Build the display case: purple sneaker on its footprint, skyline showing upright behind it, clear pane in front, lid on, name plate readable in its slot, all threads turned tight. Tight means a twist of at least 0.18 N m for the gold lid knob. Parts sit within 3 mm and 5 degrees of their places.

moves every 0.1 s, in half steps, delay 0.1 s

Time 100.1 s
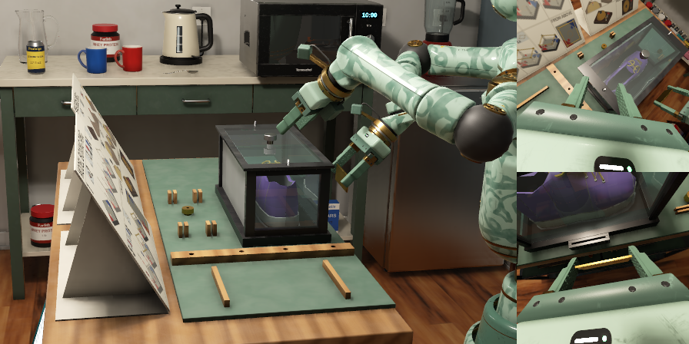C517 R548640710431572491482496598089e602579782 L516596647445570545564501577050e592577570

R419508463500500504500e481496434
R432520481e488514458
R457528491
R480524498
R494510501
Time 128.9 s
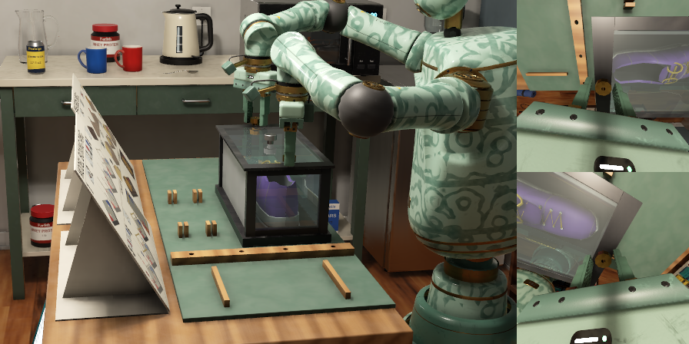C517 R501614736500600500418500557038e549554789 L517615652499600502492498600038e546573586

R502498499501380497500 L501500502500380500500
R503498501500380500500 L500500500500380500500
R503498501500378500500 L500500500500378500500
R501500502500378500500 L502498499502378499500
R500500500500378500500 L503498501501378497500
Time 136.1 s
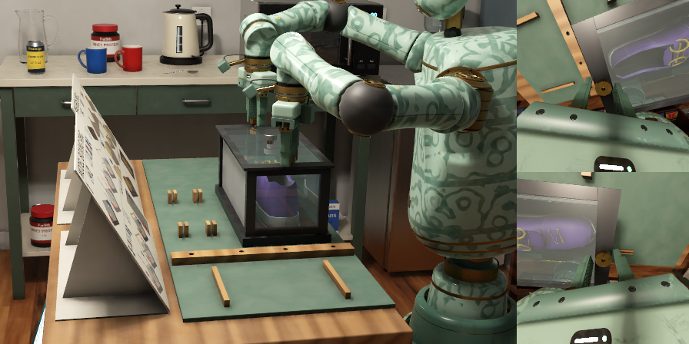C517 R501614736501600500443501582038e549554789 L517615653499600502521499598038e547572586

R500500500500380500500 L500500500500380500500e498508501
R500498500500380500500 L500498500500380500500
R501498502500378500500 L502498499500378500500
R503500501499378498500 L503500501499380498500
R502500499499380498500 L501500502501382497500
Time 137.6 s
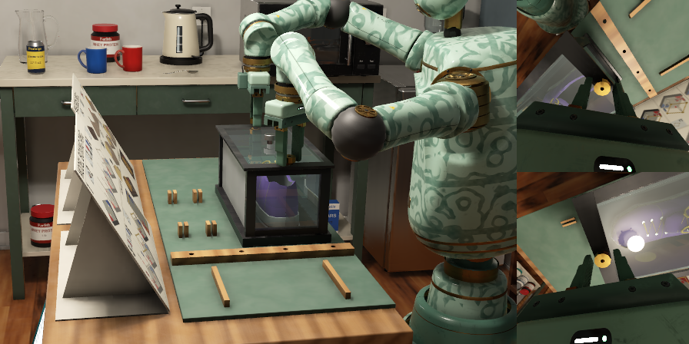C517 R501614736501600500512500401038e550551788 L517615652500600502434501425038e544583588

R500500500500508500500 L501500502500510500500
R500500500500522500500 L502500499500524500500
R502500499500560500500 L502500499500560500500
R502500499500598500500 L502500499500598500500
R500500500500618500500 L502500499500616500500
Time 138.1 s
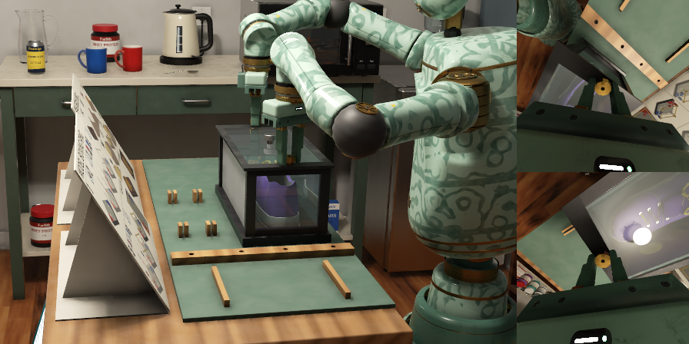C517 R501614736501600500481500402025e550551788 L517616653500600502414501448027e545582588

R500500500501622502500 L502500499499620503500
R500500500501622502500 L502500499499620503500
R501500502501622502500 L500500500499622503500
R501500502501622502500 L500500500498622501500
R501500502501622502500 L500500500501620502500
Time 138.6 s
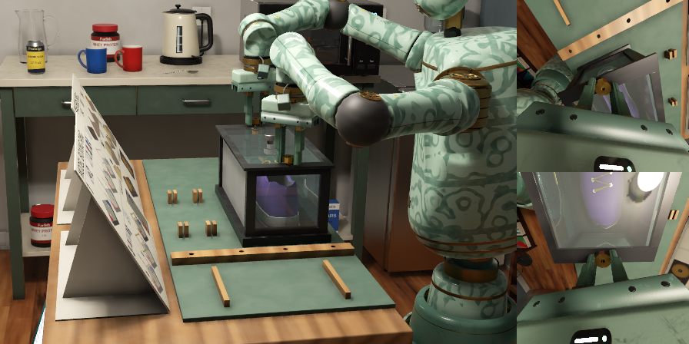C517 R501614736501600499401501484025e549553788 L517616653500600501422499563027e546576587

R502500499501622502500 L502500499501618502500
R503500501501622502500 L502500499501622502500
R501500502501620502500 L500500500501622502500
R501500502501622502500 L500500500501620502500
R501500502503624501500 L500500500501620502500
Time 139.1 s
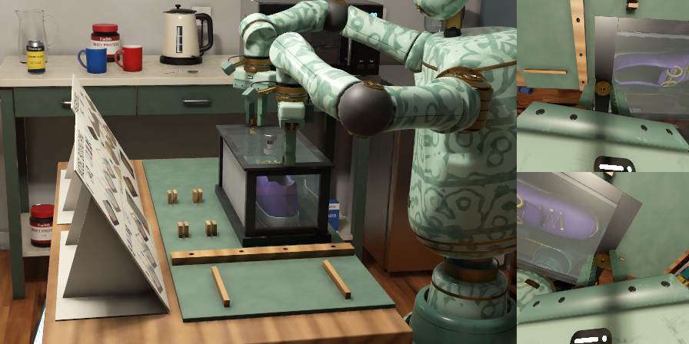C517 R501614736501600499433501574025e549554789 L517616652500600501510499600027e546572587

R503500501503622501500 L500500500501622502500
R503500501503622501500 L501500502501622502500
R503500501500622500500 L501500502501620502500
R503500501500622500500 L501500502501620502500
R503500501502622499500 L502500499503620501500
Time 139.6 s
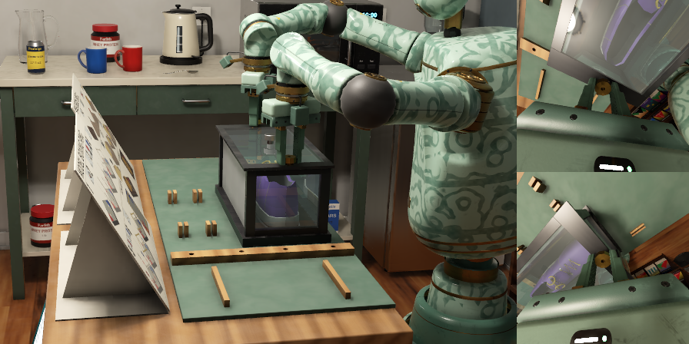C517 R501614736500600499538501592025e549556790 L517616653499600501593500536027e547569586

R502500499502620499500 L502500499500620500500
R502498499502622499500 L502500499500620500500
R502500499500622500500 L501500502500622500500e503480501
R502500499500622500500 L503500501501622502500
R502500499500622500500 L503500501501622502500
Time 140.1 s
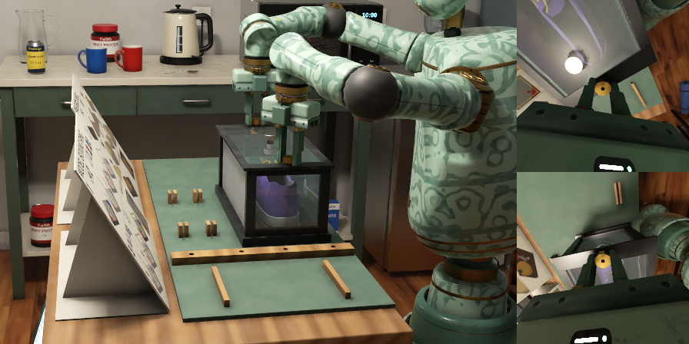C517 R501614736500600500600500496025e548559790 L517616653500600502566502425027e549564586

R502500499500622500500 L502500499501620502500
R500498500499622498500 L503500501501620502500
R500498500499614498500 L503500501501612502500
R502498499499572498500 L503500501500572500500
R502498499500528500500 L503500501500528500500
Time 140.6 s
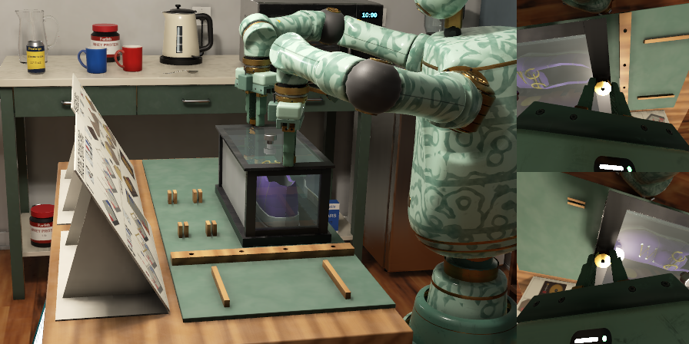C517 R501614736501600500555500417025e547561790 L517616653500600502479502402027e549562586

hold
hold
R502498499500492500513 L502500499500492500511
R502498499499476498500 L502500499500476500500
R502498499499438498500 L500500500500438500500
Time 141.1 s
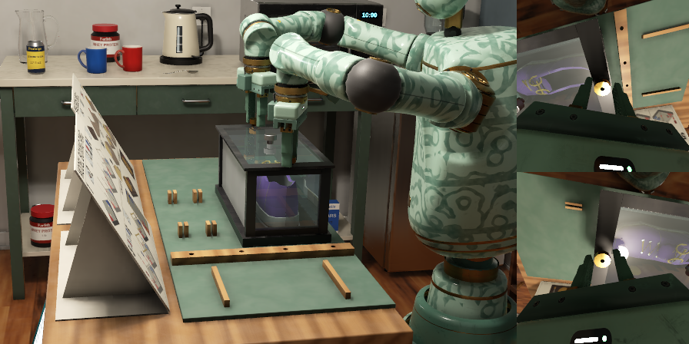C517 R501614736501600500554500416038e547562791 L517616653500600502478502403038e549562586

R503500501500402500500 L500500500500400500500
R501500502500384500500 L500498500500384500500
R501500502499378498500 L503498501500380500500
R500498500500378500500 L500500500500380500500
R502498499500380500500 L502500499502380499500e501506497
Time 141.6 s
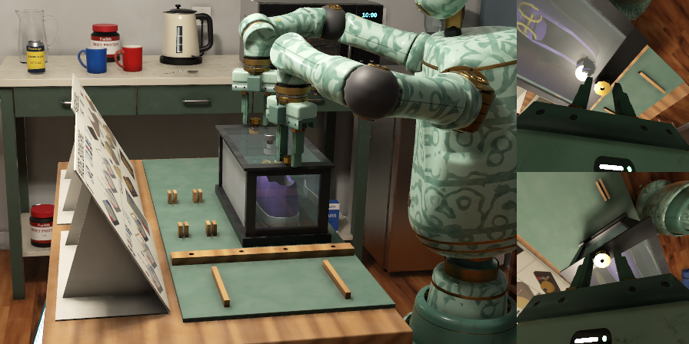C517 R501614736501600499600499494038e548559790 L517616653499600502565502424038e548565586

R502500499500378500500 L500498500502378499500
R500500500500378500500 L501498502500378500500
R501498502500380500500 L501500502499380498500
R503498501500380500500 L502500499499380498500
R502498499500378500500 L502498499500378500500
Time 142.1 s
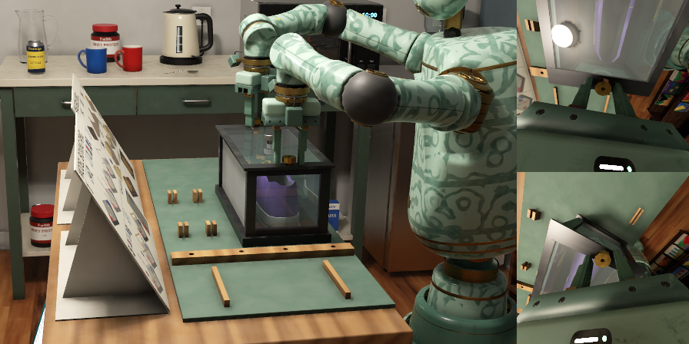C517 R501614736501600500540500592038e548556789 L517616653500600502594500534038e548568586

R500498500500378500500 L502498499500378500500
R500500500500378500500 L503500501500380500500
R501500502499378498500 L501500502499380498500
R503500501499378498500 L501500502499378498500
R500498500500378500500 L500498500500378500500
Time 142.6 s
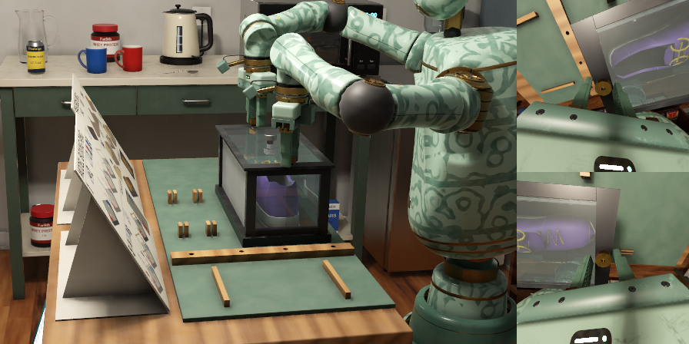C517 R501614736501600500445501583038e549554789 L517616653500600501522499597038e547571586

R500498500500378500500 L502498499500378500500
R502498499500380500500 L502500499500380500500
R503500501500378500500 L501500502499380498500
R501500502500378500500 L501498502499380498500e497510502
R500498500499380498500 L500498500500380500500
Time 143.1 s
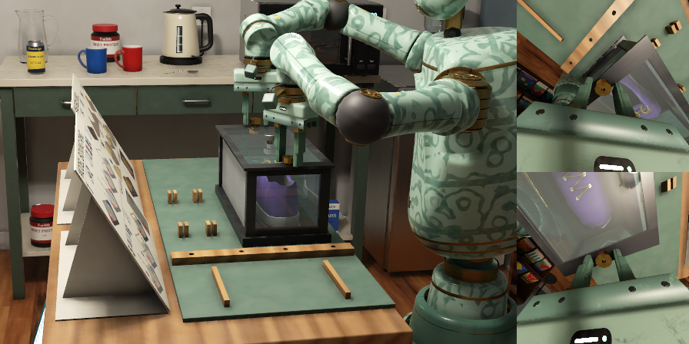C517 R501615736500600500401500487038e549553788 L517616653500600501422499563038e546576587

R502498499499380498500 L502500499500380500500
R502500499500380500500 L502500499502380499500
R501500502500378500500 L501500502502380499500
R501498502500378500500 L501498502499378498500
R500498500500388500500 L501498502499388498500
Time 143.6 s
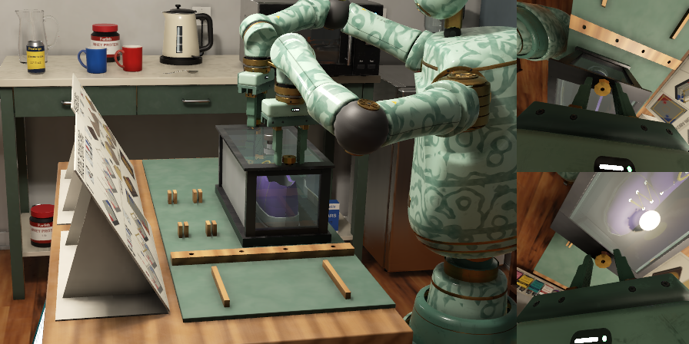C517 R501615736501600499468499405038e550552788 L517616653500600502409501459038e545580587

R502498499500428500500 L500500500500428500500
R502498499500472500500 L502500499500472500500
hold
hold
R500500500502508499477 L500500500500510500477
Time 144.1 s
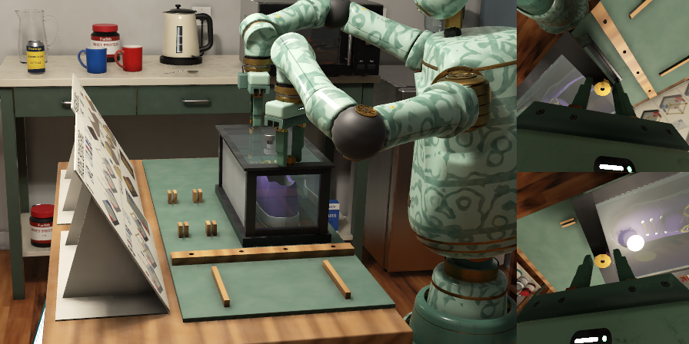C517 R501614736501600499511499401038e550551788 L517616653500600502435501424038e544583588

R500500500502524499500 L500500500500524500500
R500500500500562500500 L500498500500562500500
R501500502501598502500 L500498500500598500500
R501500502501618502500 L502498499501616502500
R502500499500622500500 L502498499501620502500
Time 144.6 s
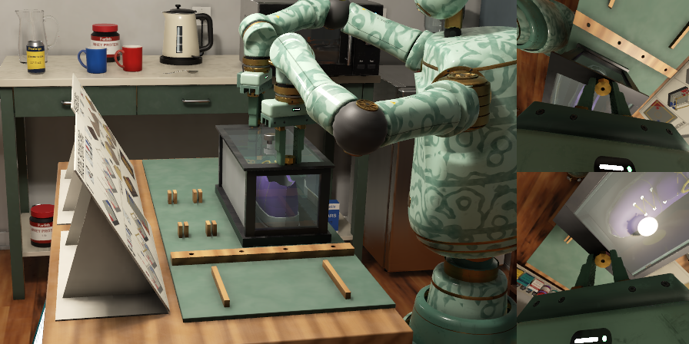C517 R501614736501600500459500409027e549551788 L517616653500600502405501468026e545581588

R502500499500622500500 L502498499499622503500
R503500501500620500500 L500498500499620503500
R501500502500622500500 L500498500501620502500
R503500501501622502500 L502498499501620502500
R502500499501622502500 L502498499501622502500
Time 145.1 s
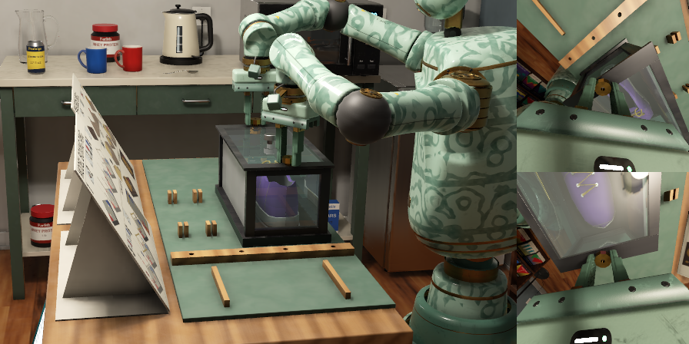C517 R501614736501600499400501497027e549553788 L517616653500600502429499570026e546576587

R500500500501622502500 L501498502499622503500
R501500502501622502500 L501500502499622503500
R501500502501622502500 L501500502501620502500
R503500501501622502500 L502500499500620500500
R502500499501616502500 L502500499500616500500
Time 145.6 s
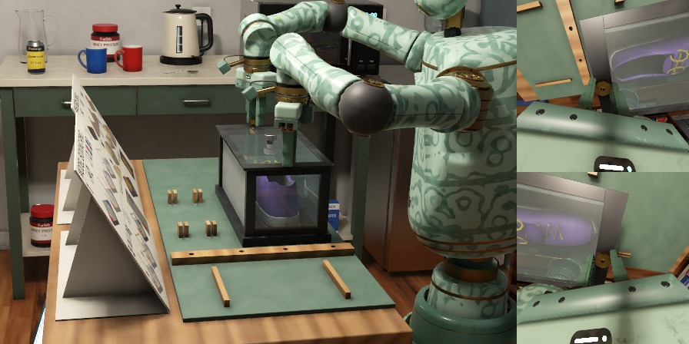C517 R501614736501600499453501588027e549554789 L517616653499600501531499595026e547571587

R503500501500588500500 L502500499500590500500
R503500501500560500500 L502500499500560500500
R502500499500544500500 L502500499500542500500
R502500499502540499500 L503500501500540500500
R502500499500540500500 L501500502500540500500
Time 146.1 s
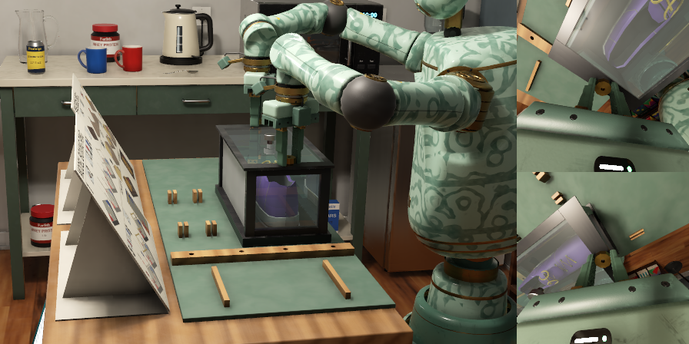C517 R501614736501600499518501598027e549556789 L517616653499600501583500556026e547569586

R502500499500546500500 L501500502500546500500
R502500499500572500500 L502500499501572502500
R502500499500602500500 L502500499503602501500
R502500499500618500500 L502500499501618502500
R500500500500616500500 L501500502500616500500
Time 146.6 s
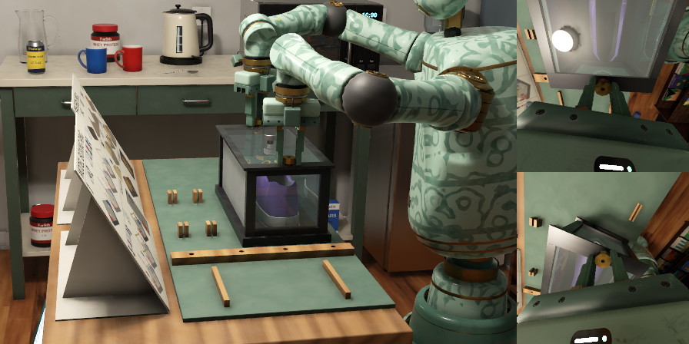C517 R501614736501600500575500566027e548557790 L517616653499600502600501492026e548568586

R500500500500590500500 L501500502500588500500e501484502
R500500500500560500500 L502500499500558500500
R502500499500544500500 L502500499501544502500
R502500499500540500500 L502500499501540502500
R502500499500540500500 L502500499500540500500
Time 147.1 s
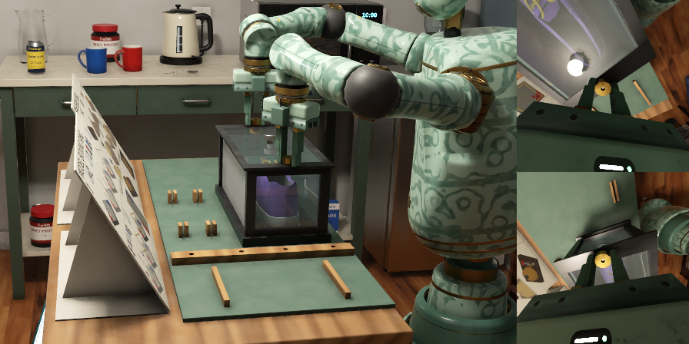C517 R501615736500600500600500502027e548559790 L517616653499600502571502430026e549565586

R501500502500546500500 L503500501500544500500
R501500502500572500500 L503500501500572500500
R502500499500602500500 L502500499501602502500
R502500499500618500500 L500500500501618502500
R502500499500612500500 L500500500500612500500
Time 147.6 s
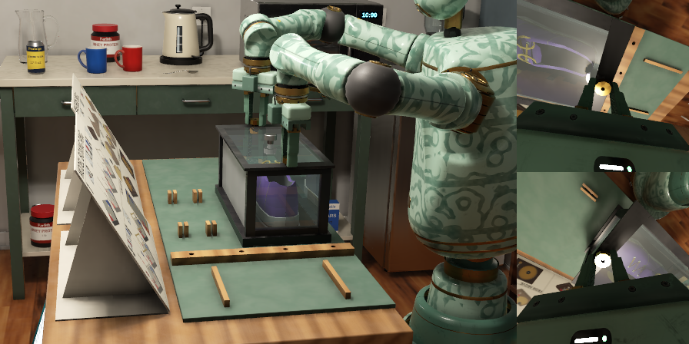C517 R501615736500600500575500434027e547561790 L517616653500600502505502400026e549563586

R500500500500572500500 L501500502500572500500
R500500500499528498500 L500500500500526500500
hold
R502500499500500500500
hold
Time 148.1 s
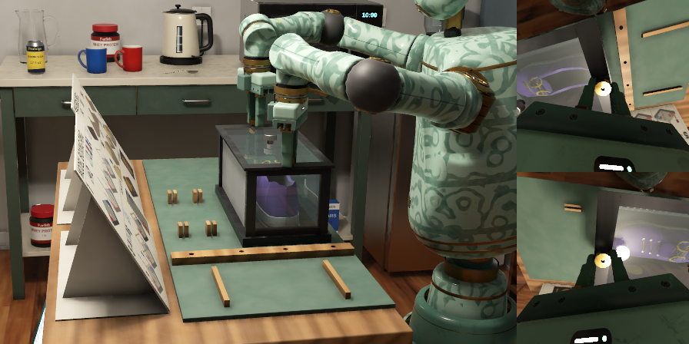C517 R501615736501600500549499413027e547562791 L517616653500600502473501404026e549562587

hold
R500500500500492500511 L500500500500492500512
R500500500500476500500 L500500500500480500500
R502500499500440500500 L502500499500446500500
R502498499499406498500 L503498501500412500500
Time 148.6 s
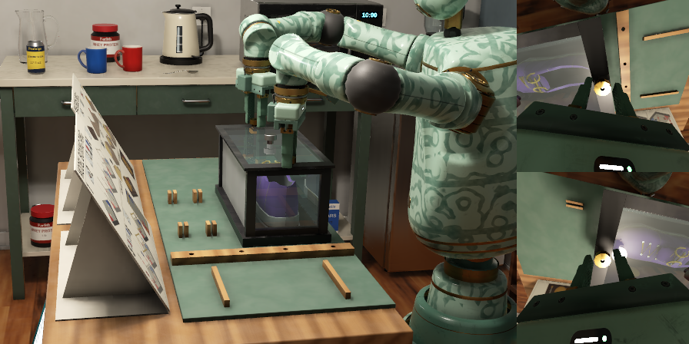C517 R501615736501600500560500420038e547562790 L517616653500600502484502401038e549562586

R502498499499388498500 L503498501500394500500
R501500502500384500500 L500498500500392500500
R501500502500384500500 L500500500500392500500e499506498
R500498500500384500500 L502500499500392500500
R502498499500384500500 L503498501500392500500
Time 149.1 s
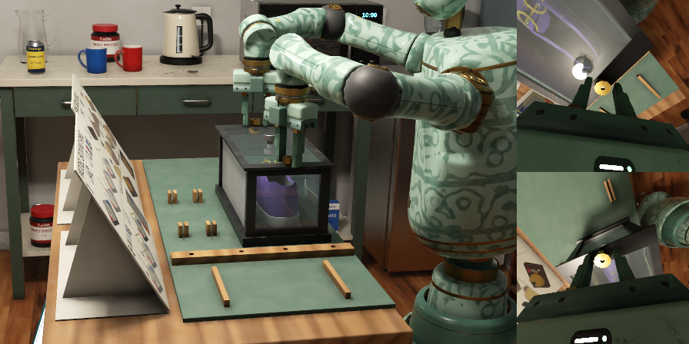C517 R501615736501600500600499509038e548559790 L517616653499600502572502430038e548565586

R502498499500384500500 L501498502500392500500
R501498502499386498500 L500500500500392500500
R501500502499386498500 L502500499502392499500
R500500500500384500500 L502500499502392499500
R502498499500382500500 L500498500499392498500
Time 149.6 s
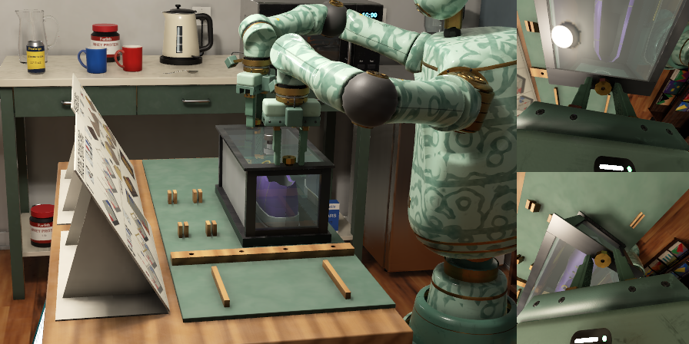C517 R501615736501600500541500591038e548556789 L517616652499600502598500522038e548568586

R502498499500384500500 L501498502499392498500
R501498502500384500500 L501500502500392500500e498504501
R501500502500386500500 L502500499500394500500
R502500499499386498500 L502498499500394500500
R500498500499384498500 L501498502499392498500
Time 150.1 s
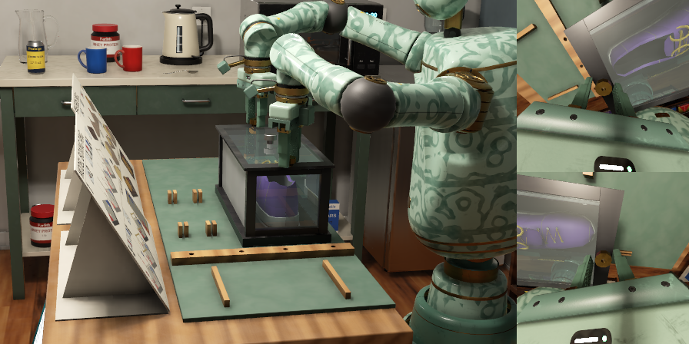C517 R501615736501600500440500580038e549554789 L517616652499600502536499593038e547570586

R500498500500384500500 L501500502499392498500
R501498502500384500500 L500500500500392500500
R503500501500386500500 L502498499500394500500
R502500499499386498500 L502498499500394500500
R500500500499384498500 L501500502499392498500
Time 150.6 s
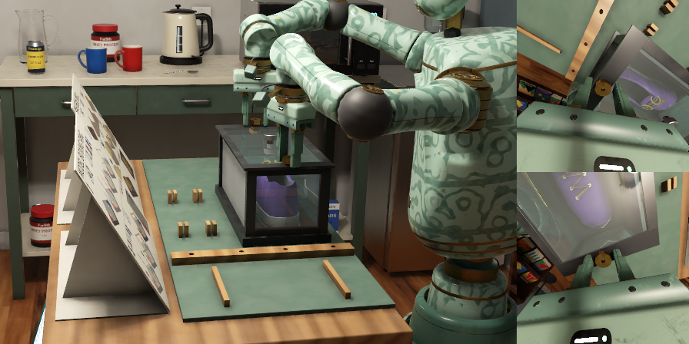C517 R501615736500600500401500487038e549553788 L517616652500600502442498581038e546574587

R500498500500384500500 L501500502499392498500
R500498500500392500500 L501500502500400500500
R503498501500432500500 L502498499500436500500
R503498501500474500500 L502498499500476500500
hold
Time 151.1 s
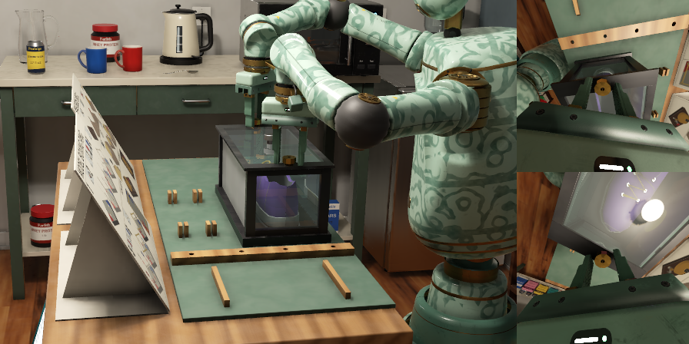C517 R501615736500600500443500418038e549552788 L517616653500600502401500517038e545578587

hold
R500500500500510500477 L502500499500508500477
R500500500500524500500 L502500499500522500500
R502500499500560500500 L500500500500554500500
R502500499500594500500 L500500500500586500500
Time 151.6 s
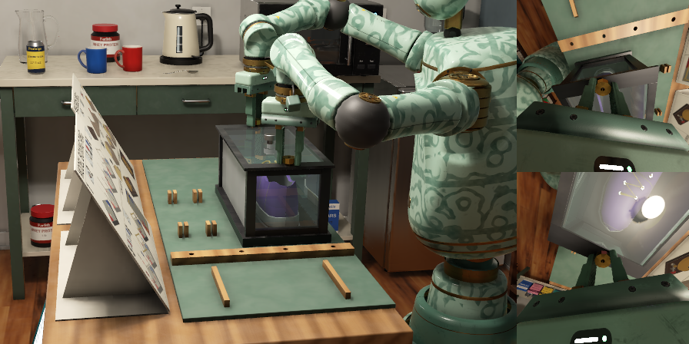C517 R501615736500600500433500425025e549552788 L517616653500600502404499528025e545577587

R502500499500612500500 L500500500501600502500
R502500499500616500500 L502500499501602502500
R500500500500616500500 L502500499501604502500
R501500502500616500500 L500500500501604502500
R501500502500618500500 L501500502501604502500
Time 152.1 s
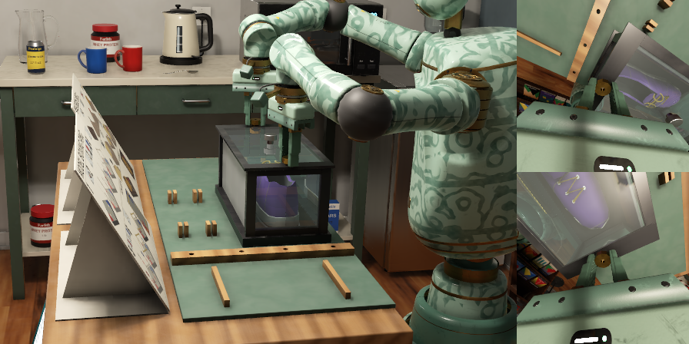C517 R501615736501600500404501528025e549553788 L517616652500600502472498596025e546573586

R502500499501618502500 L501500502501604502500
R502500499501618502500 L502500499501604502500
R502500499501616502500 L502500499501604502500
R501500502501616502500 L500500500501604502500
R501500502500616500500 L501500502501604502500
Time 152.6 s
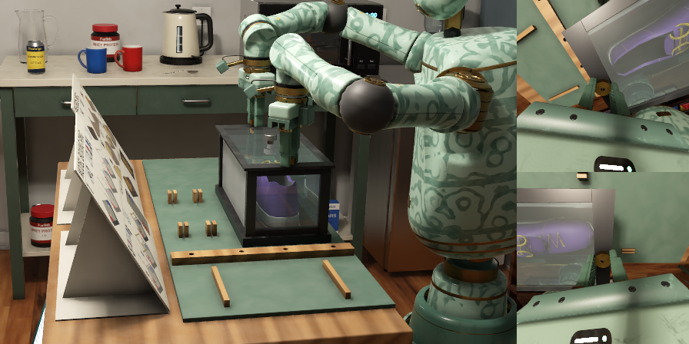C517 R501615736501600500469500595025e549555789 L517616652500600501555499584025e547571586

R501500502500618500500 L501500502501604502500
R502500499501612502500 L500500500500600500500e503484501
R502500499503590501500 L502500499500582500500
R502500499502566499500 L502500499500564500500
R502500499500554500500 L502500499502554499500
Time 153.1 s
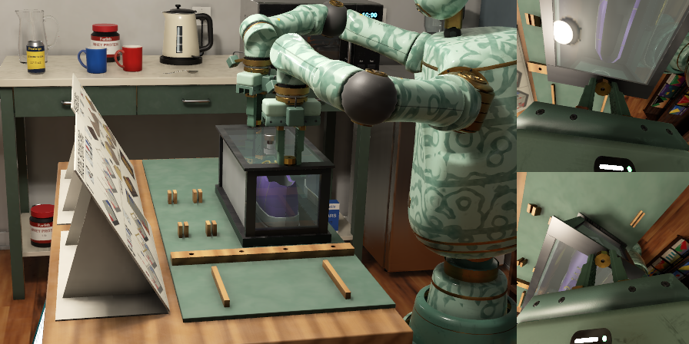C517 R501615736500600500559500581025e548557790 L517616653499600501599501514025e547567586

R502500499500550500500 L502500499503550501500
R502500499500536500500 L501500497503536501500
R502500499500524500500 L501500497500524500500
R502500499500518500500 L501500497500518500500
R502500499502516499500 L501500497500518500500
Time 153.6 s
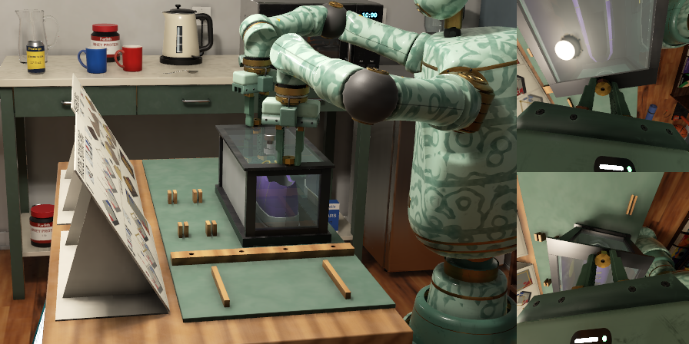C517 R501615736500600499584500555025e548558790 L517616653499600502598501478025e548566586

R502500499500516500500 L501500497500518500500
R502500499500518500500 L501500497500518500500
R501500497500518500500 L501500497500516500500
R502498499500496500500 L502500499500496500500
hold
